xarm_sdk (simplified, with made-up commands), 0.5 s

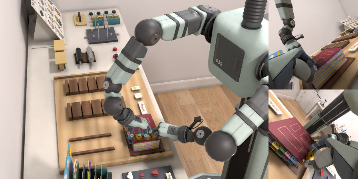R 423 -92 85, 0 0 -100, -97 25 0, 31, tips 13 17 105, 20 61 105, 5 61 106, -8 33 55. L 343 -89 71, 20 -63 -75, -74 41 -53, 0, tips 18 -37 68, 14 -42 105, 5 -36 63, -8 -34 56. Base. Camera 905 812 1087, -36 -71 -60, -89 45 1
right.set_servo_cartesian([423.3, -92.1, 85.4, -179.9, 0.3, -104.6])
right.set_gripper_position(328)
right.move_thumb(12.7, 17.4, 104.6)
right.move_index(20.4, 61.0, 105.0)
right.move_middle(5.3, 61.2, 105.5)
right.move_ring(-8.1, 33.5, 55.4)
left.set_servo_cartesian([343.0, -89.4, 71.1, -144.7, -22.5, -133.8])
left.set_gripper_position(0)
left.move_thumb(17.8, -36.9, 67.8)
left.move_index(14.1, -42.3, 105.2)
left.move_middle(5.4, -36.2, 62.7)
left.move_ring(-8.2, -33.9, 56.1)
base.move(0.0, 0.0, 0.0)

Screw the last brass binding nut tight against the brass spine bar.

right.set_servo_cartesian([422.8, -93.0, 85.0, -179.9, 0.2, -122.7])
right.set_gripper_position(195)
right.move_thumb(13.2, 28.3, 102.3)
right.move_index(19.9, 53.9, 104.5)
right.move_middle(5.3, 52.5, 103.9)
right.move_ring(-8.1, 33.5, 55.5)
left.set_servo_cartesian([343.2, -89.0, 70.2, -144.8, -22.4, -133.8])
left.move_thumb(18.6, -37.0, 68.2)
left.move_index(13.3, -45.5, 105.3)
left.move_middle(5.4, -36.1, 63.2)
left.move_ring(-8.0, -34.1, 55.6)
